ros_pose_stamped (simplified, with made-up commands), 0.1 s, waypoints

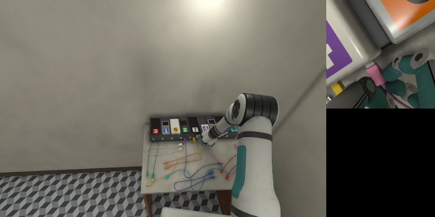R 662 -17 33, 32 17 -93, -93 -13 -34, 21, tips 0 28 100, 15 -3 133, 9 10 131, -9 11 131, -14 -5 133. Base. Camera 26 196 922, 72 8 -69, 11 -99 0
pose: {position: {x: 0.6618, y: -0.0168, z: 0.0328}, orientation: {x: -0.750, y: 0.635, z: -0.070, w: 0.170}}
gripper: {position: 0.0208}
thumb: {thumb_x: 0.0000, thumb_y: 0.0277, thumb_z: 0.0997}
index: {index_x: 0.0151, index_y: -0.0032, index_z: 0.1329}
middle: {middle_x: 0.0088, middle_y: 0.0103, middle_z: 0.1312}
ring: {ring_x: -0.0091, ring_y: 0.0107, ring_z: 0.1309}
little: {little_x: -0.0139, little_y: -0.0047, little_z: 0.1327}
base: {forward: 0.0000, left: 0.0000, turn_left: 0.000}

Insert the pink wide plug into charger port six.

pose: {position: {x: 0.6664, y: -0.0156, z: 0.0339}, orientation: {x: -0.748, y: 0.632, z: -0.083, w: 0.184}}
gripper: {position: 0.0064}
thumb: {thumb_x: 0.0000, thumb_y: 0.0278, thumb_z: 0.0993}
index: {index_x: 0.0093, index_y: -0.0016, index_z: 0.1292}
middle: {middle_x: 0.0050, middle_y: 0.0073, middle_z: 0.1278}
ring: {ring_x: -0.0061, ring_y: 0.0088, ring_z: 0.1287}
little: {little_x: -0.0084, little_y: -0.0028, little_z: 0.1288}
base: {forward: 0.0002, left: -0.0001, turn_left: 0.000}
